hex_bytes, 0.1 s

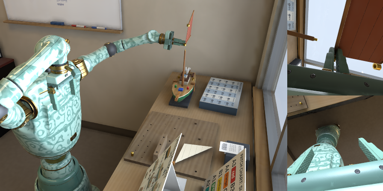R -310 522 878, 0 100 0, -33 0 -94, 110. L 246 546 1597, 94 10 -32, 10 -99 -3, 7. Base. Camera 1800, 0 50 87, 100 1 0

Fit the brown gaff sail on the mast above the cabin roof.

80080080080080080000087B7B47F77AA7F37FAFFF800800800
